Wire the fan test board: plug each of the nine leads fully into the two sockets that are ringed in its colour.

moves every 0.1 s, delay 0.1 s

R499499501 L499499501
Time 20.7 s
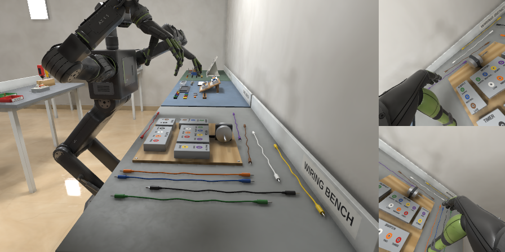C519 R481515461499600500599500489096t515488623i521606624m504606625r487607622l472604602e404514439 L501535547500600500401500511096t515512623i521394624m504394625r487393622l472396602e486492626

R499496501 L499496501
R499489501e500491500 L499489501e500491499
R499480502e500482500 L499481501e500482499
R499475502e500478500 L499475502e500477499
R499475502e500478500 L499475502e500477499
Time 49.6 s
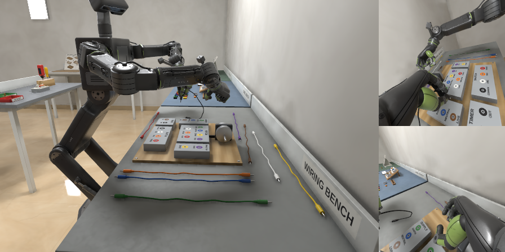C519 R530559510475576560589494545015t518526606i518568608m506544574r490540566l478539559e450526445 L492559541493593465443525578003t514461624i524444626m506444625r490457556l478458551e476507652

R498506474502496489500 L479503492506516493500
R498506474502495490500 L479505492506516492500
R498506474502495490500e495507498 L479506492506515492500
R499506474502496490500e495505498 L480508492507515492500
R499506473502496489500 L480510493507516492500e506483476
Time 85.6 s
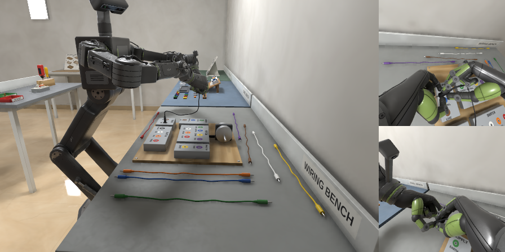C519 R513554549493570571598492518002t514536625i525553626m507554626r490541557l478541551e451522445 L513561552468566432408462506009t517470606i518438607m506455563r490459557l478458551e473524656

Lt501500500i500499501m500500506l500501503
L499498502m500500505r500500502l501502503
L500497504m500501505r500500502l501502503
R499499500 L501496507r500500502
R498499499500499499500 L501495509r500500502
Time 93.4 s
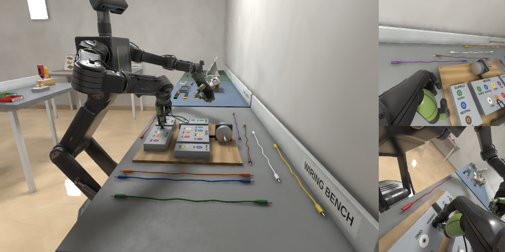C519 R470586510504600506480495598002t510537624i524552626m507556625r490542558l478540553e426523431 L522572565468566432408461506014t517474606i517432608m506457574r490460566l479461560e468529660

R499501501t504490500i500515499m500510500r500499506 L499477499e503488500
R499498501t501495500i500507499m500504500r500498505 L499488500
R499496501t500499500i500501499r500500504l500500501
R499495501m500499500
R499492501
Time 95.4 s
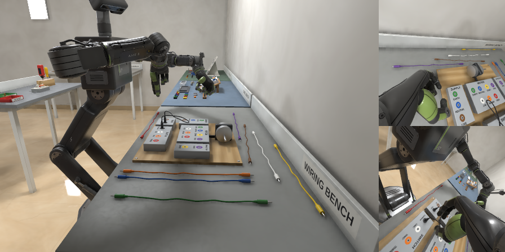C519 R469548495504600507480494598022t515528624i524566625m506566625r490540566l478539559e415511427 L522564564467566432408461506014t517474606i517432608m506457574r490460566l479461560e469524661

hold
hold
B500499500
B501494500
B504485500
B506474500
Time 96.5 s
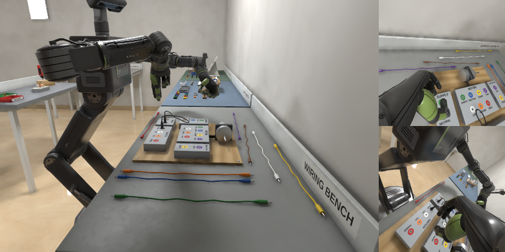C519 R472548473504600506480495598022t515528624i524566625m506566625r490540566l478539559e418511405 L525564543467566432408461506014t517474606i517432608m506457574r490460566l479461560e473524639

B513444500
B513446500
B512450500
B510456500
B508465500
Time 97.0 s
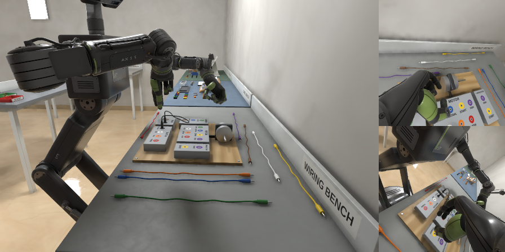C519 R478548442504600507480494598022t515528624i524566625m506566625r490540566l478539559e424511374 L530564512467566432408461506014t517474606i517432608m506457574r490460566l479461560e478524609

R498498504499500499500 B506474500
B503485500
hold
hold
hold
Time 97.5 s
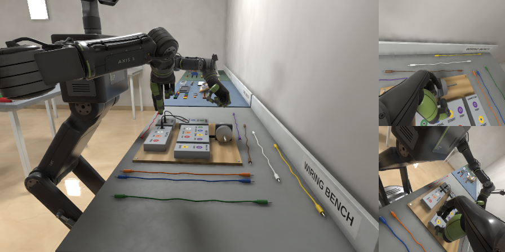C519 R479548430504600506480495598022t515528624i524566625m506566625r490540566l478539559e426511362 L532564500467566433408461506014t517474606i517432608m506457574r490460566l479461560e479524597

hold
hold
hold
hold
hold
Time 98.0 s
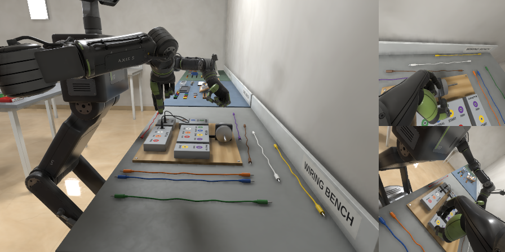C519 R479548431504600506480495598022t515528624i524566625m506566625r490540566l478539559e425511362 L532564500467566432408461506014t517474606i517432608m506457574r490460566l479461560e480524597

hold
R499498500500503500500 L504501507502501499500t500499500i500501500
R500498498500506500500 L510505513505502497500t500496499i500504498m500500499r500500499l500500499
R501498497500510500500 L518508521508503494500t500498499i500503499r499500500
R502498495500514501500 L524511529510504492500t500494498i501505498m500500498r500500498l500500498
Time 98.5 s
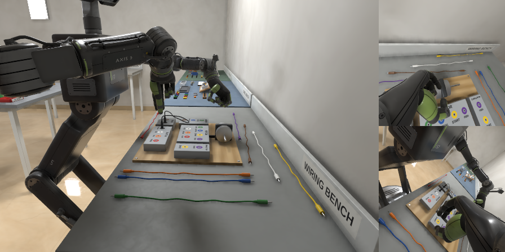C519 R480548430505600506484495599022t515528624i524566625m506566625r490540566l478539559e424511362 L534565503468569435407463506013t517473606i517433608m506457574r490460566l479461560e480524597

R502497494500517501500 L528512535512504492500t499500500i500501500m500500501r500500501l501500500
R502497494500518501500 L530512537514504491500t500497499i500503499m500500499r500500498l501500499
R502497494500518500500 L531511536514504490500t500503501i499498501m500500501r500500501l500500501
R502497494500517500500 L531512536514505491500l500500501
R502497494500517501500 L531513537514505491500e505496494
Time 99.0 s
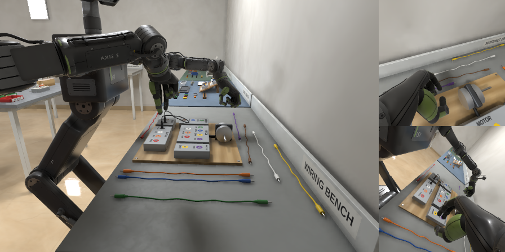C519 R481547427504600505512495599022t515528624i524566625m506566625r490540566l478539559e416510361 L549572520474584453404475507007t517469605i518437606m506457573r490460565l479461558e481523596

R503497494500518501500 L531514537514504490500t500501501e506497493
R503497494500518501500 L530516536514504490500e505501492
R502497494500518500500 L528519534513505491500e506504490
R502497494500518500500 L527524532513505491500
R502496493500518501500 L524528529513504491500
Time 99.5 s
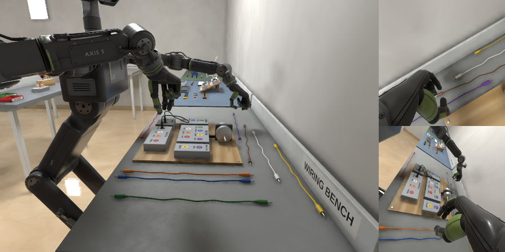C519 R483546423504600503547496588022t515528624i524566625m506566625r490540566l478539559e408509361 L568582542488597481401490512011t517472607i517435607m506457574r490460566l479461559e484523592

R502497493500517501500 L518529523511503492500
R503497494500517501500 L513528516509503493500
R502497494500518501500 L506522508
R502497494499518500500 L502513503502500498500
R502497494499518500500 L500505501
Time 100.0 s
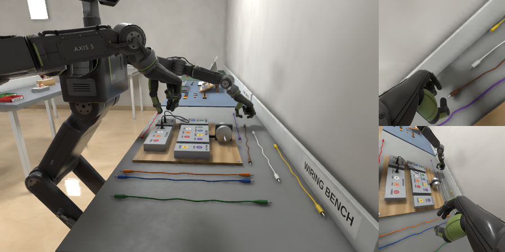C519 R485545420503600502571497570022t515528624i524566625m506566625r490540566l478539559e403508361 L578596553499600499402499518011t517472607i517435607m506457574r490460566l479461559e486529586

R502497494500518501500
R502497494500518501500
R503497493500518501500
R503497494500518501500
R502497494500518501500
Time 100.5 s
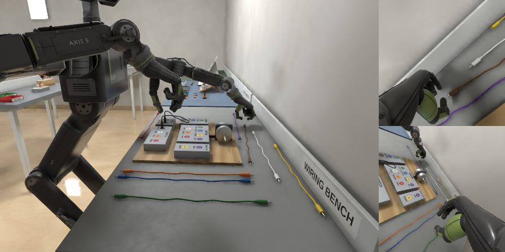C519 R487543415502600501592498539022t515528624i524566625m506566625r490540566l478539559e402507361 L578598554500600500401500517011t517472607i517435607m506457574r490460566l479461559e486530585

R502497494500517501500
R502497494500517500500
R502497494500517500500
R502497495500516501500
R502498497500512501500
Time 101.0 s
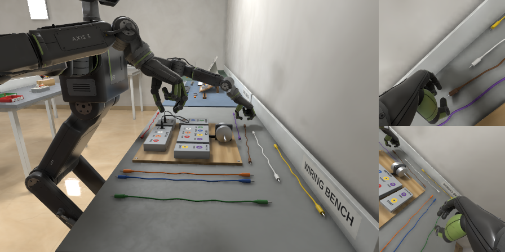C519 R488543411501600500600499507022t515528624i524566625m506566625r490540566l478539559e405508361 L578598554500600500401500517011t517472607i517435607m506457574r490460566l479461559e486530585

R501498498499508500500
hold
R499498500500501500500
hold
hold
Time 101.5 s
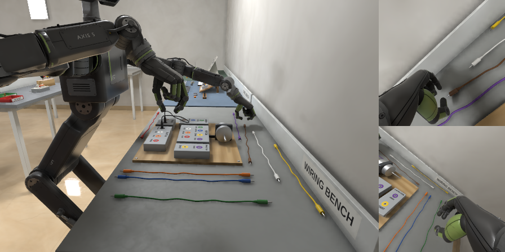C519 R489542410500600500600500493022t515528624i524566625m506566625r490540566l478539559e408508361 L578598554500600500401500517011t517472607i517435607m506457574r490460566l479461559e486530585

hold
L499499500
R499500502
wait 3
L499501499
L499503498
L498507495
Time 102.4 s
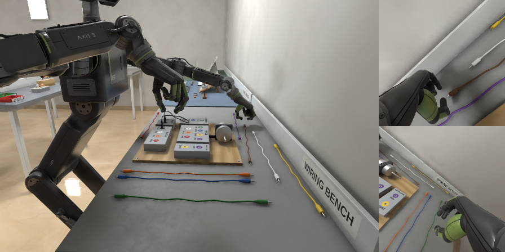C519 R489542410500600500600500494022t515528624i524566625m506566625r490540566l478539559e408508361 L578599553500600500401500517011t517472607i517435607m506457574r490460566l479461559e486530585

L498510493
L498512494
L498511496
L499509498
L499508499
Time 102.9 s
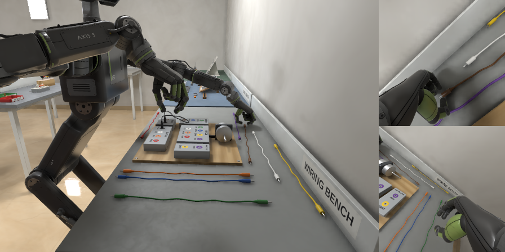C519 R489542410500600500600500494022t515528624i524566625m506566625r490540566l478539559e408508361 L577604550500600500401500517011t517472607i517435607m506457574r490460566l479461559e486533582

L499505500
L499502500
hold
R499499501 Li500499501
hold
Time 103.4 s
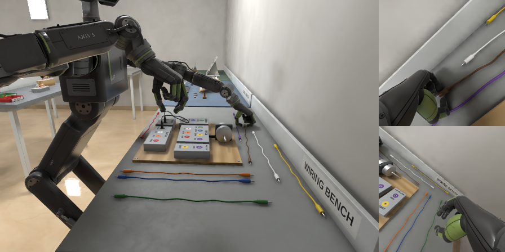C519 R489542410500600500600500494022t515528624i524566625m506566625r490540566l478539559e408508361 L578607550500600500401500517011t517472606i518435607m506457574r490460566l479461559e486535581

hold
Lt500495500i500504501
hold
Li500505500
Li501505500
Lt501498500i501505500
Lt501502500i501504500
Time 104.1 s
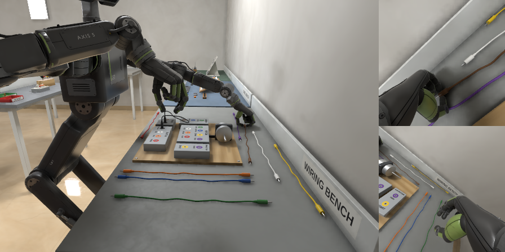C519 R489542410500600500600500494022t515528624i524566625m506566625r490540566l478539559e408508361 L578606550500600500401500517004t517467606i518440607m506457574r490460566l479461559e486535581

Li499500500
Lt500497498i500503498r500500499l500500499
Lt501492497i501506497m500500497r500500497l500500497
Lt501489496i502509496l501500497
Lm500500497r500500497
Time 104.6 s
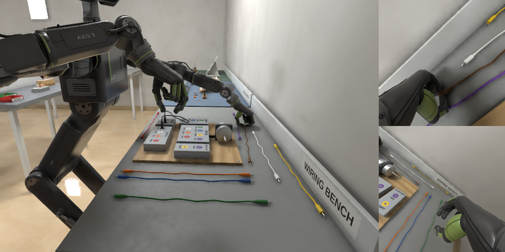C519 R489542410500600500600500494022t515528624i524566625m506566625r490540566l478539559e408508361 L578607550500600500402500517001t517466605i519443606m507457573r490460565l479461558e486535581

L499498501t501491496i501508496m500500497r500500497l501499498
L499495501t501491496i501509496m500500497l501500498
L499492500m500500497r500500497l500500498
L498486498500501499500m500500497r500500497l500500498
L498481495499501498500e500489507
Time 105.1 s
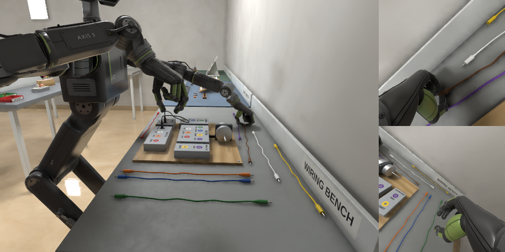C519 R489542410500600500600500494022t515528624i524566625m506566625r490540566l478539559e408508361 L578605550500600500401500517000t517465606i519444607m507457568r490460561l479461555e486534581

L498477490499501497500m500500497r500499498l500499498
L497474486499502496500
L496471481498503495500
L497466478498503495500m500499498r499499499l500499499
L496464473498503494500
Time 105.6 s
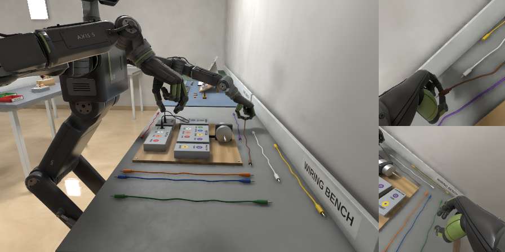C519 R489542410500600500600500494022t515528624i524566625m506566625r490540566l478539559e408508361 L577593543506600498402507520000t517465606i519444607m507457564r491459558l479460552e486528586

L495463467497504492500
L495463464497504492500m500499500r500499499l500499499
L495464462497504492500e505489495
L494465460497504491500
L494466458496505491500
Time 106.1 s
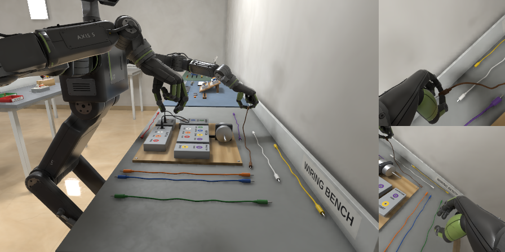C519 R489542410500600500600500494022t515528624i524566625m506566625r490540566l478539559e408508361 L576573525520598492406521526000t517465606i519444607m507455563r490458556l478458551e487523586

R499498501 L495466458496505492500
L495467459497504492500
L494467458497504491500
L494467458496504491500e509493480
L494466459497504491500
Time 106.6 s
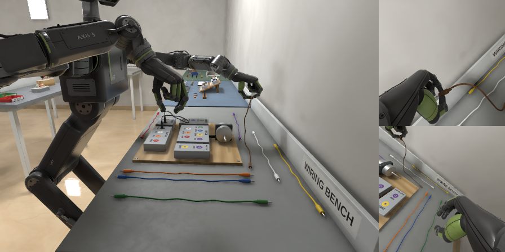C519 R489542410500600500600500494022t515528624i524566625m506566625r490540566l478539559e408508361 L574555501534593484413538532000t517465606i519444607m507455563r490458556l478458551e491521579

L495465460497505491500
L495464462497505491500
L495463464496504491500
L495461467497503492500e506489477
L496459471497503493500e505484479
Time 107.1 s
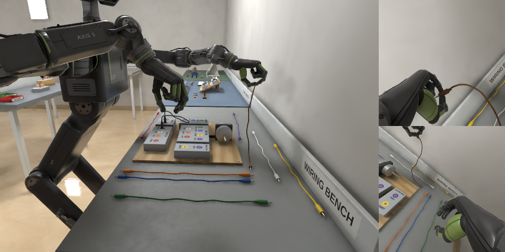C519 R489542410500600500600500494022t515528624i524566625m506566625r490540566l478539559e408508361 L572536478547585476424553536000t517465606i519444607m507455563r490458556l478458551e495517567

L496457476497503494500e504481482
L497456481498503495500e502480485
L497454486499502496500e501477486
L497451490498502496500e500475488
L497451494
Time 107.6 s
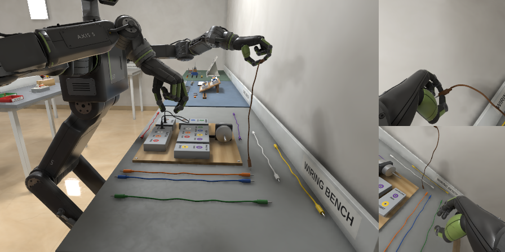C519 R489542410500600500600500494022t515528624i524566625m506566625r490540566l478539559e408508361 L571513465554578470431562538000t517465606i519444607m507455563r490458556l478458551e496506558

L498449497
L498450501500500499500
L497454506
L495459512
L492463517e494479507
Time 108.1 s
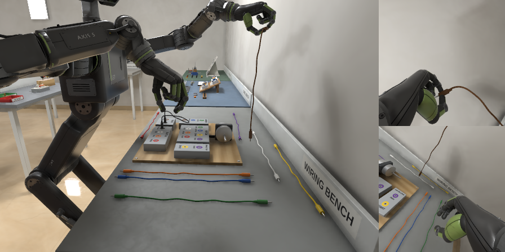C519 R489542410500600500600500494022t515528624i524566625m506566625r490540566l478539559e408508361 L570487463556577469433564538000t517465606i519444607m507455563r490458556l478458551e495492553

L490469522
L488474528
L486481533
L484486539
L482491544
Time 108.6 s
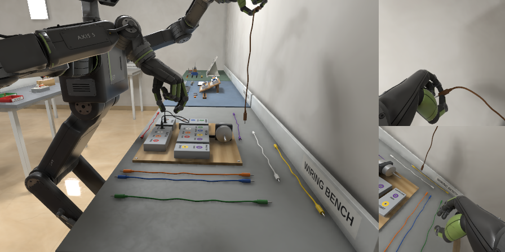C519 R489542410500600500600500494022t515528624i524566625m506566625r490540566l478539559e408508361 L565472476556576468434565538000t517465606i519444607m507455563r490458556l478458551e492485562

L480495548e487503544
L479498551e484504546
L478499552e481507545
L479500552e479509542
L479500551
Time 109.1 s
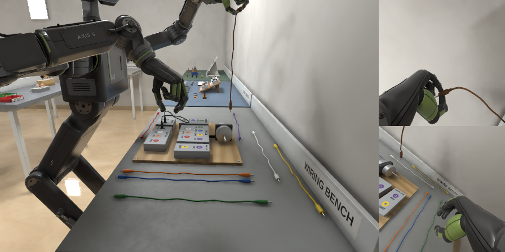C519 R489542410500600500600500494022t515528624i524566625m506566625r490540566l478539559e408508361 L555469502557576468434565537000t517465606i519444607m507455563r490458556l478458551e484487587

L479498551
L479499551
L478499552
L478499552
L479499551e465510530
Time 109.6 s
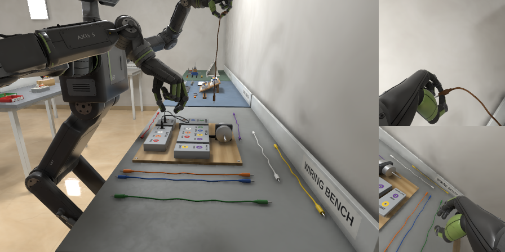C519 R489542410500600500600500494022t515528624i524566625m506566625r490540566l478539559e408508361 L544469529556576468434565537000t517465606i519444607m507455563r490458556l478458551e470494607

L479499551e463508527
L479499551
L478499550
L479499550
L479499551
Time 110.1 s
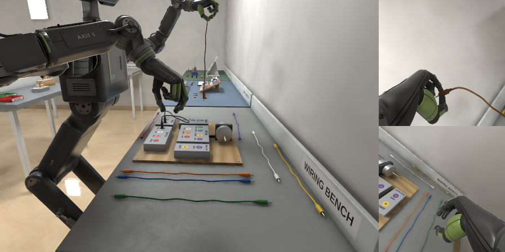C519 R489542410500600500600500494022t515528624i524566625m506566625r490540566l478539559e408508361 L533469557556576468434565537000t517465606i519444607m507455563r490458556l478458551e450500621

L479499551
L479499550
L480502547
L482505544
L484509539
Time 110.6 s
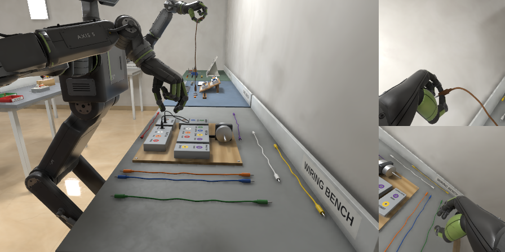C519 R489542411500600500600500494022t515528624i524566625m506566625r490540566l478539559e408508361 L521470585556576468434565537000t517465606i519444607m507455563r490458556l478458551e433505628

L486514533
L488519527
L491524522
R501499501 L494529517
R502499505501499500500e503501500 L496535511e474508499
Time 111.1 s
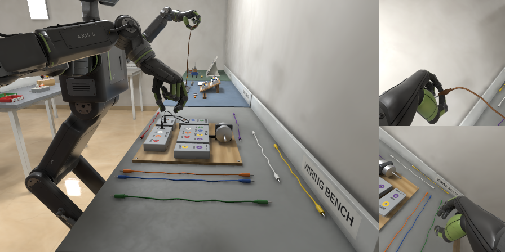C519 R489542411500600500600500494022t515528624i524566625m506566625r490540566l478539559e408508361 L514479602556576468434565537000t517465606i519444607m507455563r490458556l478458551e417508629

R506498515503499500500e517502500 L497538505501500501500
R512496527505498501500e532503501 L499539499500500502500
R517494537506497501500e544502504 L500540495499500504500e489500500
R518493545507497500500e549502509 L500537493499500506500
R517493549508497500500e551502512 L498534490498499508500
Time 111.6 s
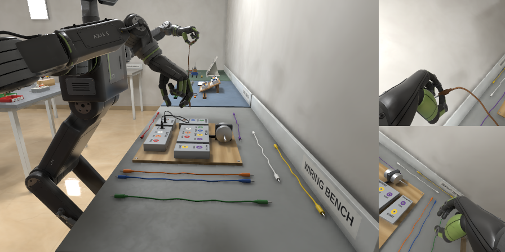C519 R494540422499600507600501497022t515528624i524566625m506566625r490540566l478539559e421509362 L513500604554578468432563537000t517465606i519444607m507455563r490458556l478458551e405510628

R515493550508497500500e551502515 L497531487498499509500
R514493550508497500500e548501517 L496528485498499511500
R512494551509497500500e545501520 L495525482497499514500
R511494551509497500500e543501523 L495522480496499516500
R509495551509497500500e540501526 L495520478496500517500
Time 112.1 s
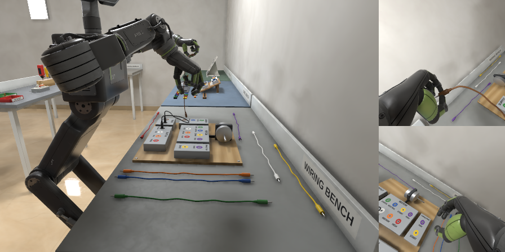C519 R502537450498598521600502503022t515528624i524566625m506566625r490540566l478539559e448510371 L511517598539585465420550534000t517465606i519444607m507455563r490458556l478458551e402509628

R508495551509497500500 L495519477496500518500
R506495551508496500500 L494519476496499518500
R504496539506497500500 L495514481497499514500
R501498518 L497505491498500507500
hold
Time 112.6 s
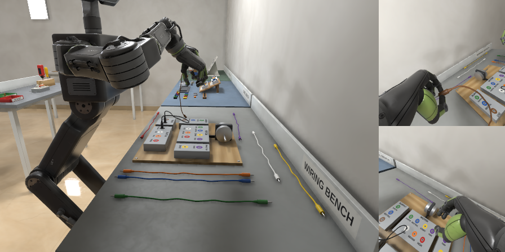C519 R506535478495594535600502509022t515528624i524566625m506566625r490540566l478539559e468511386 L507528586511590459408525530000t517465606i519444607m507455563r490458556l478458551e408507629

R498499497501500499500
hold
hold
hold
L499499499
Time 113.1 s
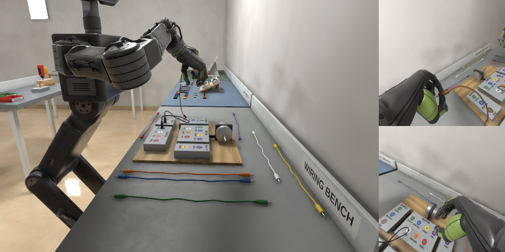C519 R506534478496593536600501509022t515528624i524566625m506566625r490540566l478539559e468511386 L507528585510590458408524530000t517465606i519444607m507455563r490458556l478458551e409507629

R499499498 L499499498
R499499497
L499498498t502491496r500499499
hold
hold
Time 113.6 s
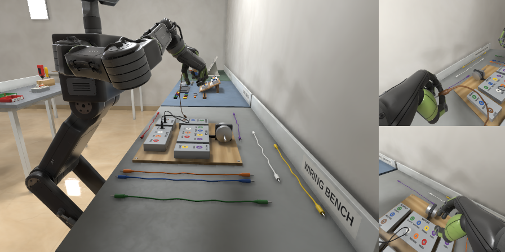C519 R506534478496593536600501509022t515528624i524566625m506566625r490540566l478539559e468511386 L507528585510590458408524530000t517465606i519444607m507455563r490458556l478458551e409507629

hold
R501498522504499500500 L497507490499499507500
R502497544507498500500 L495516479497499515500
R503498553508497500500e527504535 L495521476496499518500
R502499552508497500500e523503535 L495521477495499519500
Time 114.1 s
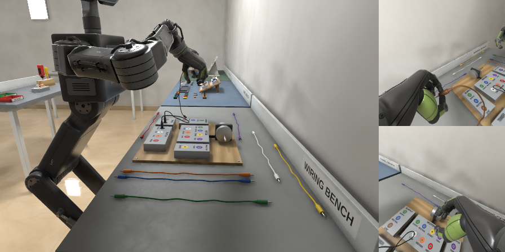C519 R507534488495591541599501511022t515528624i524566625m506566625r490540566l478539559e473512392 L505532581500590456405514528000t517465606i519444607m507455563r490457556l478458551e412507629

R499499552508497500500 L494520476495499519500e521503500
R497500551509497500500 L493519475496499518500
R495503551509497500500 L492520475496499518500
R493503551509497500500e513509540 L493519476496499518500
R491508551508497500500 L494521477496500518500
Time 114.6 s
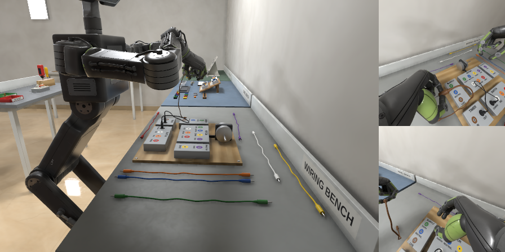C519 R507534518491584554599500517022t515528624i524566625m506566625r490540566l478539559e485517413 L502543568471580448405483527000t517465606i519444607m507455563r490457556l478458551e423508629

R489511549508497500500 L494520477496500518500
R485515545509497500500 L493519477496499517500
R482520538509497500500 L494517479496499515500
R483522526507498500500 L494515482497499513500
R488523514505498500500e495521509 L495513484498499511500
